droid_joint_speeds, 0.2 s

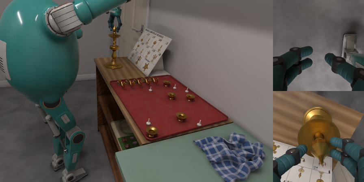R joints 116 32 -86 74 115 -87 -27, 477 18 1096, 0 3 -100, -2 100 3, 38, tips 0 -28 145, 12 27 146, -12 27 147. L joints 24 44 -97 70 -158 27 -8, 130 330 427, 1 0 -100, 0 -100 0, 20, tips 0 19 146, 12 -18 147, -12 -18 147. Torso joints 487. Base. Camera -337 -1010 1314, 64 60 -48, 71 -70 8

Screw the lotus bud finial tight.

[-0.14, -0.02, 0.25, -0.02, -0.18, -0.16, -2.01, 0.70, 0.000, 0.000, 0.000, 0.000, 0.000, 0.000, 0.000, 0.000, 0.000, 0.00, 0.01, 0.01, 0.01, -0.01, 0.01, 0.01, 0.84, 0.000, 0.000, 0.000, 0.000, 0.000, 0.000, 0.000, 0.000, 0.000, -0.001, 0.000, 0.000, 0.00]
